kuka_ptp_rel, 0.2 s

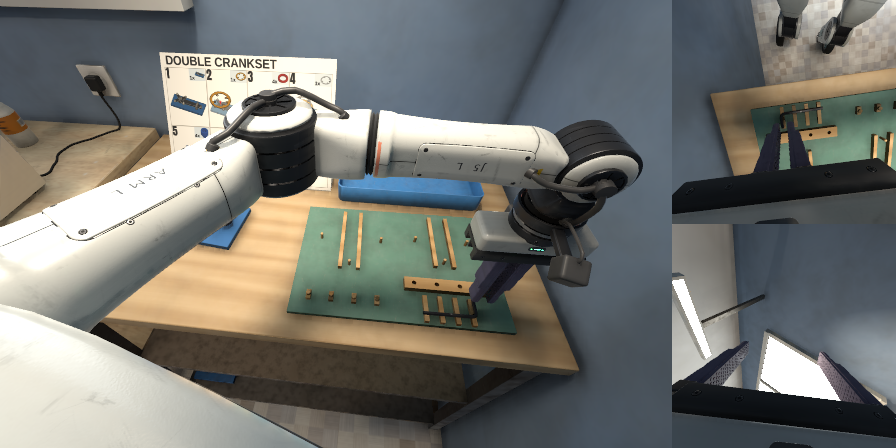R joints 167 -6 147 9 88 57 -125, 385 -15 1883, 63 71 32, 44 2 -90, 128. L joints 86 -7 -89 69 -95 90 -87, 449 -103 935, 2 0 -100, -29 96 0, 13. Torso joints 391. Base. Head 22 48. Camera 143 30 1359, 62 26 -74, 38 -92 0

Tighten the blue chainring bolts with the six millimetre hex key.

R: PTP_REL {A1 -0.21, A2 0.10, A3 -0.09, A4 -0.49, A5 -0.10, A6 0.00, A7 0.31}
L: PTP_REL {A1 1.09, A2 6.92, A3 1.14, A4 13.70, A5 -2.87, A6 -3.27, A7 6.78}
